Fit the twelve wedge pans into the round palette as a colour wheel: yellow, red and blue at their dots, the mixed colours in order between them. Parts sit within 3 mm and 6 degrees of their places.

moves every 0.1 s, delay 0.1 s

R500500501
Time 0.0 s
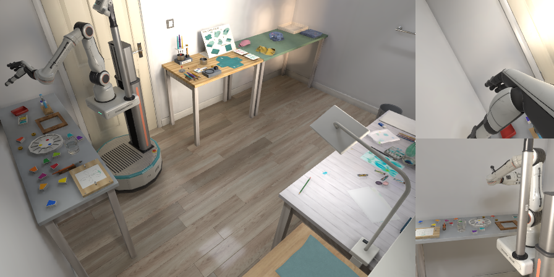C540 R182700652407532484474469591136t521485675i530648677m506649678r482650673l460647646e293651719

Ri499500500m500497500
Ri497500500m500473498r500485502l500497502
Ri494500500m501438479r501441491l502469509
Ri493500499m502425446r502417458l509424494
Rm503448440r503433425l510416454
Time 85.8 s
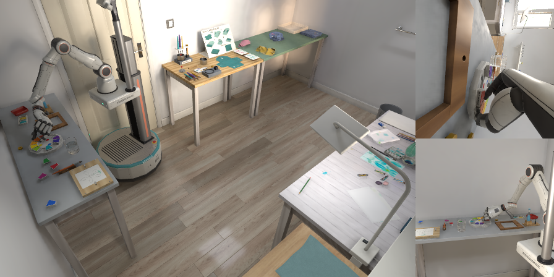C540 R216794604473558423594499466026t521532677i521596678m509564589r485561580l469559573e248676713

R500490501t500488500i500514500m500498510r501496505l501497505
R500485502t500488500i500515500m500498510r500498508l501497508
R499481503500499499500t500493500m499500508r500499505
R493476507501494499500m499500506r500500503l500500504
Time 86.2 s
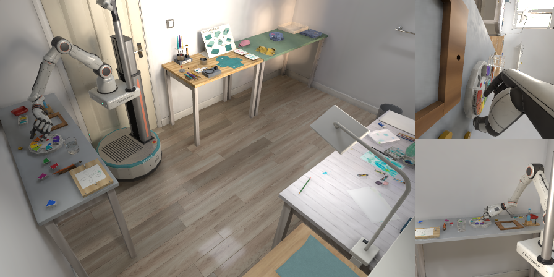C540 R216790604473558423594499466044t521521677i521610678m509561599r486558586l469556578e249674714

R488476511502490499500r500500503l500500503
R485485513503488499500m500500502r500500503
R485496513503488499500r500500503l501500502
R488503511502491499500r500500503
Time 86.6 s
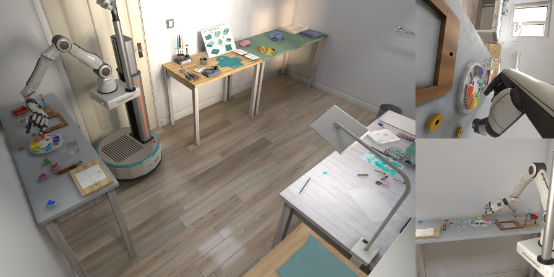C540 R212781608483560422598498478049t521518677i521614678m509561605r486557591l469556583e247673717

R493503507501495500500l501500501
R498501504501498500500
hold
R500500501
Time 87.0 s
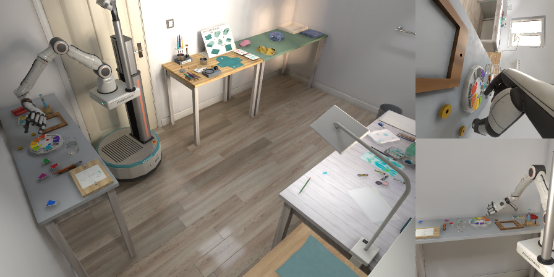C540 R209782611491562422599498487049t521518677i521614678m509562605r486557593l470556584e243677717

hold
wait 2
B501502500
B502506500
R501499500 B503512500
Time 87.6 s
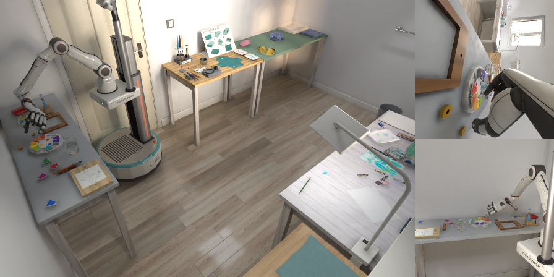C540 R209783611491562422599498487049t521518677i521614678m509562605r486557593l470556585e243677716

B505519500
B507526500
B509532500
B511537500
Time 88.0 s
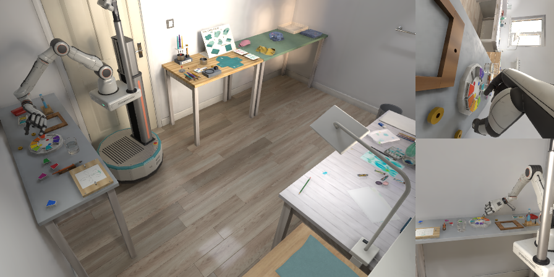C540 R213783604491562422599498487049t521518677i521614678m509562605r486557593l470556585e247677710

B513543500
B514548500
B515553499
B516556499
